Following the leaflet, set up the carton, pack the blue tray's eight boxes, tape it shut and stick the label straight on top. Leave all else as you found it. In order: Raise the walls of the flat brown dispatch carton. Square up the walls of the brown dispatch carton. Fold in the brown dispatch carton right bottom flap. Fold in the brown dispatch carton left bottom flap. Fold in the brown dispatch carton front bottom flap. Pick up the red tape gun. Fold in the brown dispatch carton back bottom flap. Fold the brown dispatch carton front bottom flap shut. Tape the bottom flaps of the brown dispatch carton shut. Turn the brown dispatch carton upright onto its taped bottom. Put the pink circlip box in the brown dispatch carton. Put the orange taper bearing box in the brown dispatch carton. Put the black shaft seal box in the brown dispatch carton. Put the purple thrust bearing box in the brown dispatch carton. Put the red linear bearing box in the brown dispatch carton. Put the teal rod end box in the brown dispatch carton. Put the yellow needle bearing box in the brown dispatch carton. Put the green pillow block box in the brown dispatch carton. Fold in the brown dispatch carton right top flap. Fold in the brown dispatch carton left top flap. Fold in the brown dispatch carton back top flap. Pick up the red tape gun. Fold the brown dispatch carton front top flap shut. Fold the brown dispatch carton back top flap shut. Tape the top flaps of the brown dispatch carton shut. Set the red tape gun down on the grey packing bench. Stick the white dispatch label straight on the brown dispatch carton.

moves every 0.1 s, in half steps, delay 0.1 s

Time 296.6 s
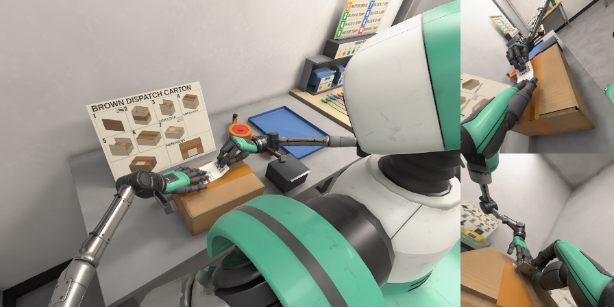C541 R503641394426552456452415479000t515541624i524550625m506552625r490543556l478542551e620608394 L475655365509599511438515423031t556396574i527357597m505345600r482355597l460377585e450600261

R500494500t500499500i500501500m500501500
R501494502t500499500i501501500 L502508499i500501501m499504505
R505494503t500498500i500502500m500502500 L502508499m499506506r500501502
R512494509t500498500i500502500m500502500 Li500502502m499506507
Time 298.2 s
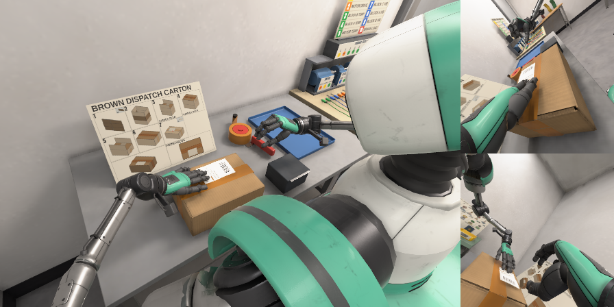C541 R538623409420553471450415482040t515519624i524574625m506574626r490540566l479538559e651589388 L476656365510599514438517424030t556396574i527357597m504346601r483356599l460377585e450601260

R505496503 Lr499497494
Li500500501r499496493
Lm500510510r499496492
Lm500510511r499497495
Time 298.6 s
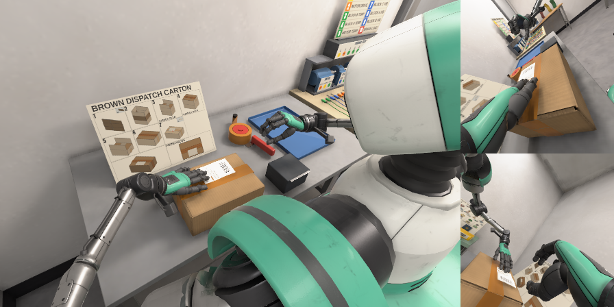C541 R540622411420553473450415483040t515519624i524574625m506574626r490540566l478539559e653587387 L476656365510599513438517424031t556396574i527356596m504345600r482354596l460377585e450601260

Li499502502m500511511r500501500
L502508499r501503505
L508506504m500511512
L517506509i500502502m500511511
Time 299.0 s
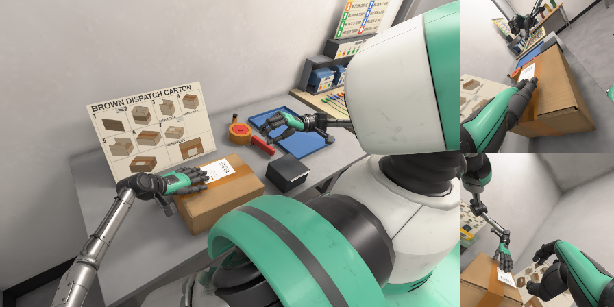C541 R540622411420553473450415483040t515519624i524574625m506574626r490540566l478539559e653587387 L476656365510599513438517424030t556396574i527357597m504346601r482353594l460377585e450601260

L526508513r500501501
L530510515i500499499
L530512515i500498498m502508508
R501500502 L521512511m503507507
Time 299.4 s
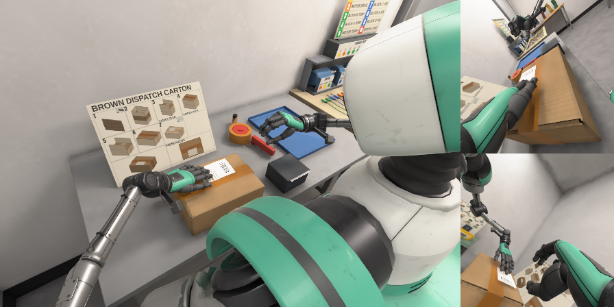C541 R540622410420553473450415483040t515519624i524574625m506574626r490540566l478539559e653587387 L480655368510598514438518423028t556396574i526358598m502349604r482355597l460377585e451603263

Lm504507507
Lm504506507
Lm505506506
Lm505505506
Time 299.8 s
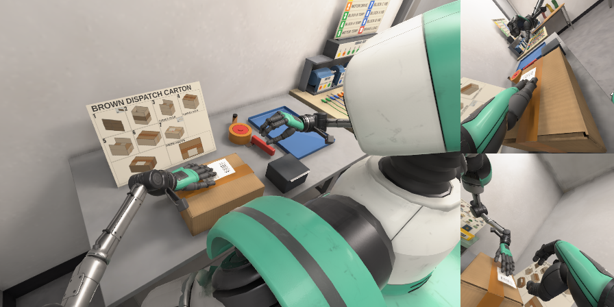C541 R540622410420553473450415483040t515519624i524574625m506574626r490540566l478539559e653587387 L482655369510598515439518423029t556396574i526357597m502349604r482355597l460377585e451603264

L514510504m505506506
L528508513m505506506
L539506520m505508508
L543508522m505506505
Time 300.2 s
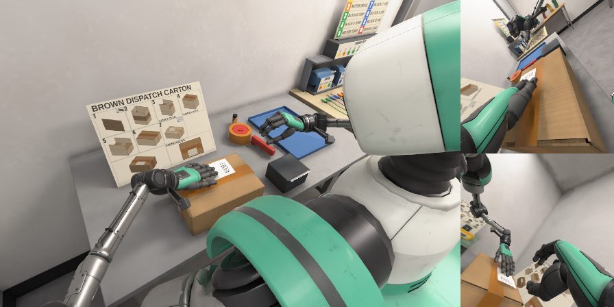C541 R540622410420553473450415483040t515519624i524574625m506574626r490540566l478539559e653587387 L484655371511598514439518423029t556396574i526357597m503348603r482355597l460377585e451604265

L542510521
L539510520m503504504
L531510516m503506506
L522510508m502506506
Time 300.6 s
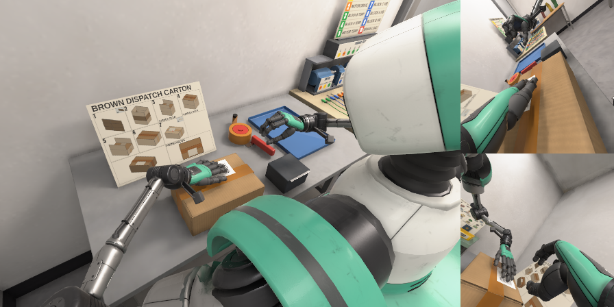C541 R540622410420553473450415483040t515519624i524574625m506574626r490540566l478539559e653587387 L492655375510599514438517423029t556396574i526357597m506348603r482355597l460377585e453607271

L511502501m502505506
L503488498m501505506
L498466497m502504505
L496442495
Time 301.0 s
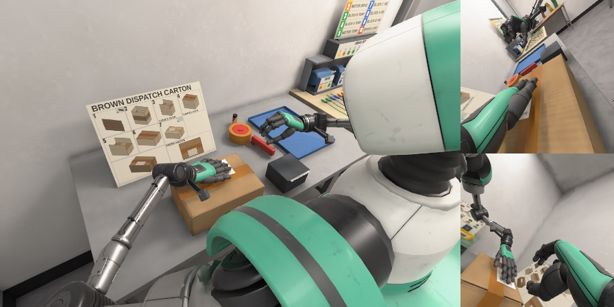C541 R540622410420553473450415483040t515519624i524574625m506574626r490540566l478539559e653587387 L494654376510599513438516423029t556396574i526357597m506349605r482355597l460377585e453607272

L495444497m499497497
L498470497m498495495
L500492500m498496495
hold
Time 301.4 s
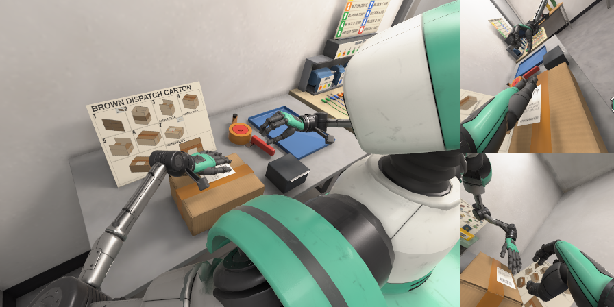C541 R540622410420553473450415483040t515519624i524574625m506574626r490540566l478539559e653587387 L493645375509599511438514423029t556396574i526357597m506349605r482355597l460377585e451604273

Lm499498497
Lm499497496
R503498500t500498500i500503500m500502499 L496496495m499497496
R518492504500506497500t500492500i500508500m500508499 L468472479
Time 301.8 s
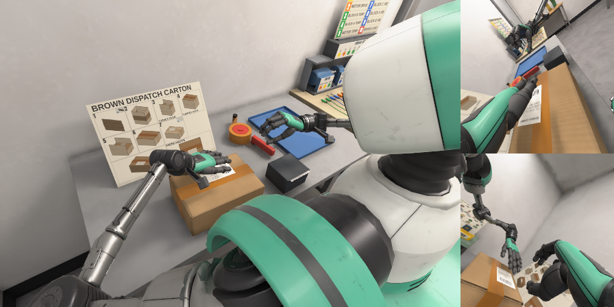C541 R540622411420553473450415483040t515519624i524574625m506574626r490540566l478539559e653587387 L493645376509599511437514423029t556396574i526357597m505349605r482355597l460377585e451604273

R536486507501512494500t500487500i500513500m500513500 L441448460
R543484507501514494500t500483500i500516500m500516500 L427440440502498499500
R543482507502514493500t500482500i500516500m500517500 L429450426502496499500e484438416
R545482508502514493500t500482499i500513500m500517500 L433462418502492499500e493430404
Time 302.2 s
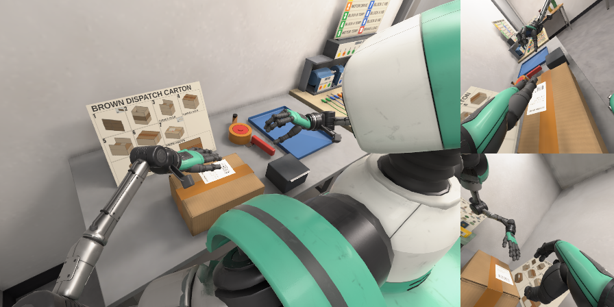C541 R547619412420556479445417487072t515504625i524591626m506590625r490540566l478539559e660578383 L481635366509599512438515423028t556396574i526357597m504349606r482355597l460377585e448594259

R546482510502514493500t500487498i500509500m500513500 L435470414500490500500e502420402
R544484511501514494500i500507499 L437476410499492498500
R543484509501514494500i500505499m500503500 L435476408500492497500
R543484509502514493500 L437474407500492497500
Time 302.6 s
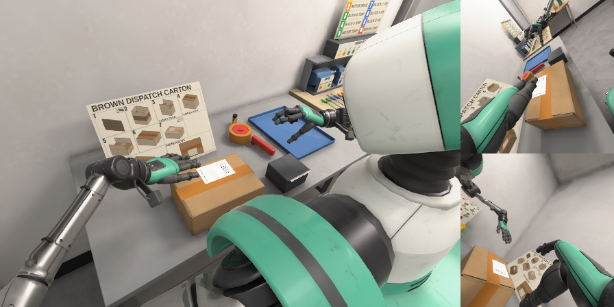C541 R556616414421560487441420491096t515489623i524603625m507605625r490540566l478539559e664569379 L470630351509599513443516420028t556396574i526357597m504350606r482355597l460377585e448581244

R542484508502512493500 L438474411502490499500
R533488507501510494500 L451480432
R522492505500506497500 L467488455499496498500
R510496503499504498500 L483496478499498498500
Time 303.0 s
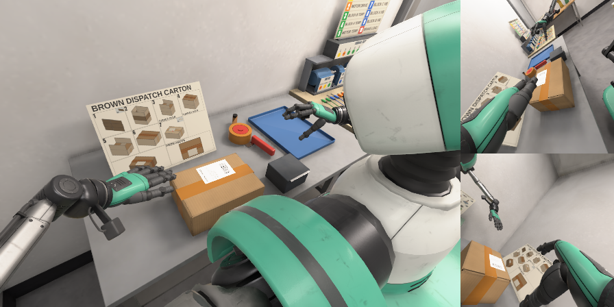C541 R564613416423564495436423496096t515488623i524606624m507606626r490540566l478539559e667560373 L457624334509598516448518416028t556396574i526357597m504350606r482355597l460377585e455559230

hold
R500500500500500500500 L499500498
hold
hold
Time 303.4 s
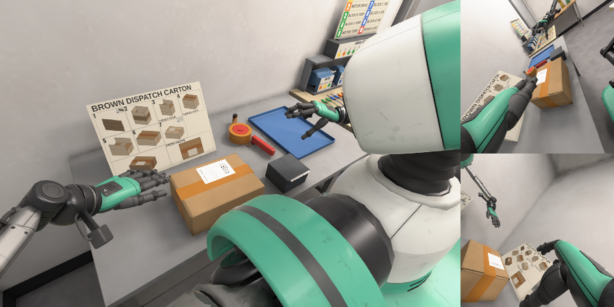C541 R565613417423564496436423497096t515488623i524606624m507606626r490540566l478539559e668558372 L455624331509598515449518416028t556396574i526357597m504350606r482355597l460377585e457556228

hold
hold
hold
hold
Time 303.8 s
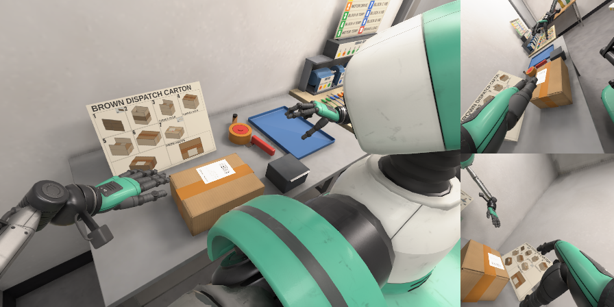C541 R565613417423564496436423497096t515488623i524606624m507606626r490540566l478539559e668558372 L455624331509598515449518416028t556396574i526357597m504350606r482355597l460377585e457556228

hold
hold
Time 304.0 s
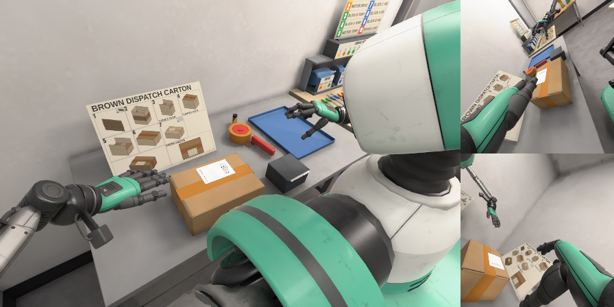C541 R565613417423564496436423497096t515488623i524606624m507606626r490540566l478539559e668558372 L455624331509598515449518416028t556396574i526357597m504350606r482355597l460377585e457556228

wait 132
Lm500497496
done
